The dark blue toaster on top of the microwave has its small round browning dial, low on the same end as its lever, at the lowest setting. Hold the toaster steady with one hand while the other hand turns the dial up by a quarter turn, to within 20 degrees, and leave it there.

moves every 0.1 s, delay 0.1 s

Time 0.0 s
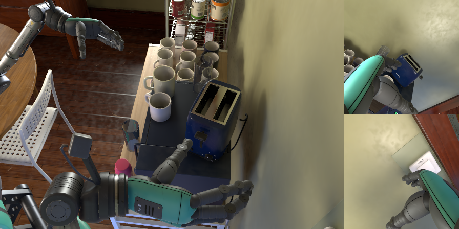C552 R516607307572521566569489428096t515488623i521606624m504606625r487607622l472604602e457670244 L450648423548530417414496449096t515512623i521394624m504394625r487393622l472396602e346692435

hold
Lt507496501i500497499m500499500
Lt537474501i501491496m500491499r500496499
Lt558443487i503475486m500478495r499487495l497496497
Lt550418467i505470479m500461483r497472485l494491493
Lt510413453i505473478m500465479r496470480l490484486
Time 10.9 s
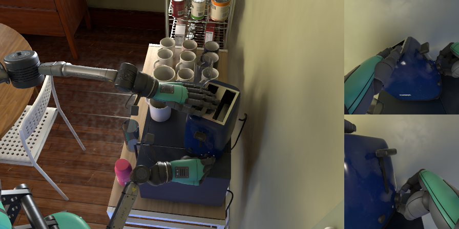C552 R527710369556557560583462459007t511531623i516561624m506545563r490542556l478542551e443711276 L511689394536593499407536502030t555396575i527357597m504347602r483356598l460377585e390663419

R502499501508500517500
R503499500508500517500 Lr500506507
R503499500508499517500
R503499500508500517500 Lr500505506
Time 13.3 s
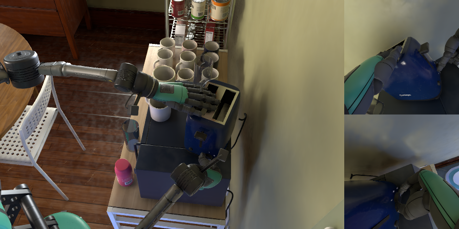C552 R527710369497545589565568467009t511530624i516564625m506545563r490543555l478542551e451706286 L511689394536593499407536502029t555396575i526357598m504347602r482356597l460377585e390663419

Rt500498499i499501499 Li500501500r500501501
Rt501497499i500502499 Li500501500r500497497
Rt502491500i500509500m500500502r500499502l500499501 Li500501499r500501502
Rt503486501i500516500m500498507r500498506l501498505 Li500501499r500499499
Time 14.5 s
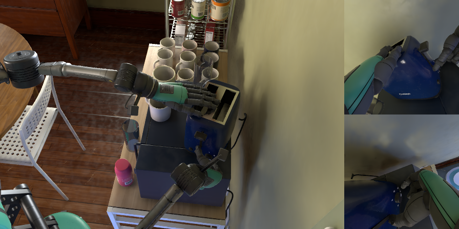C552 R527710369497545589566568468046t515502624i515584625m506543574r490540566l479539559e451706286 L510689394535594499406535502032t555396575i527355594m505345600r482354596l460377585e390663419

Rt501503500 Li500502503m500516516
Rt501504501 Lm500516516
R501502499t501505501
R501502498499500499500i499504501 Lm500517516
R499502496498500497500 L500507500i500502502
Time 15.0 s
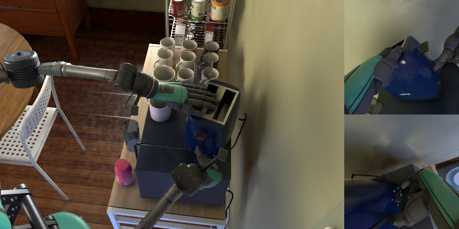C552 R527710369497545589566568468042t516506625i515584625m506543574r490540566l479539559e450706286 L510689394535594499407535502031t555396575i527356595m505345601r482354597l460377585e390663419

R497501493497500496500t499501500i499505500 L500502501
R493500489496500494500e494504483 L498494501i500501502r500503503
R488498486496500491500e491505478 L496486502
R481495484495500489500 L492480504i500499500m500514512r500500499
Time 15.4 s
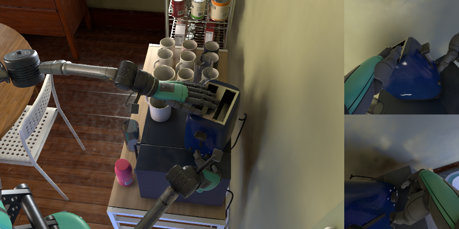C552 R525710365501549587571561465042t515508625i515586626m506543574r490540566l479539559e448708279 L510686394533594499406533502027t555396575i527357597m505352608r483357600l460377585e391661419

R474490483494500487500 L489478506m500511508r500498498
R468486483493500487500i501498500 L485479508i500499499m499500500r500498498
R464483485494500488500i501497500 L483481509i500501500m499489491
R465482489495500490500 L481484509500500500500m500487489
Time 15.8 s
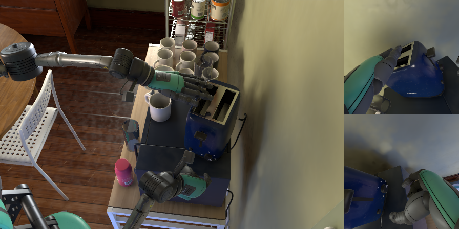C552 R513705357511556582581543460042t515508625i515588626m506543574r490540566l479539559e441710268 L505678397531595499405531502023t555396575i527356597m504361616r483356598l460377585e387657424

R469484492497500493500 L480487509m500491491
R475487495498500495500i500499500e496499489 L482491509i500499499m500493493
R481490497498500497500 L486494507
R489494498 L491497504
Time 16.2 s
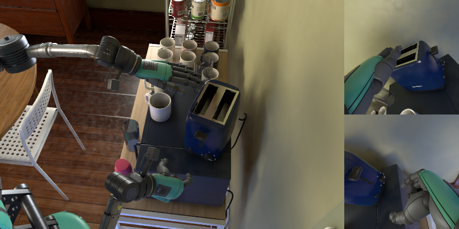C552 R501699354518558579585532458041t515508625i515586626m506543574r490540566l479539559e438710263 L497673401531595499405531502029t555396575i527357597m504348603r482356598l460377585e381657430

R496497499500499500500 Lm500500499
R499499500500499500500 Lm500500499
Lm500500499
hold
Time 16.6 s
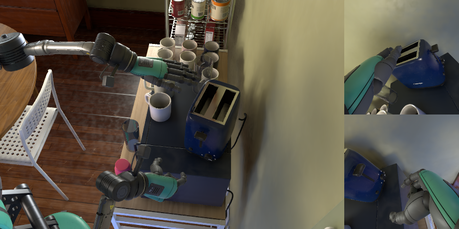C552 R499698354517559579585531458041t515508625i515586626m506543574r490540566l479539559e438710263 L495672401531595499405531502030t555396575i527356597m504347602r482356598l460377585e380657431

hold
hold
R499500500
hold
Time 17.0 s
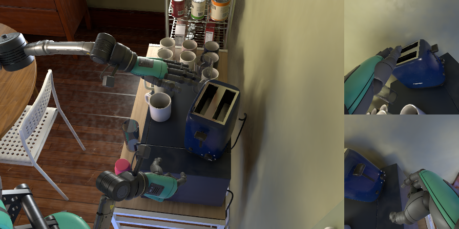C552 R499698354517559579585531458041t515508625i515586626m506543574r490540566l479539559e438710263 L495672402531595499405531502030t555396575i527356597m504347602r482356598l460377585e380657431

hold
hold
hold
hold
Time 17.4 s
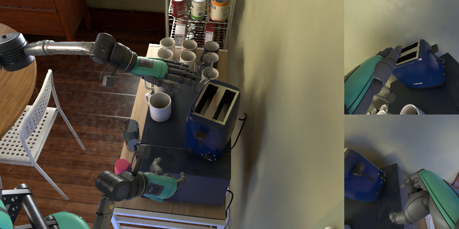C552 R499698354517559579585531458041t515508625i515586626m506543574r490540566l479539559e438710263 L495672402531595499405531502030t555396575i527356597m504347602r482356598l460377585e380657431

done
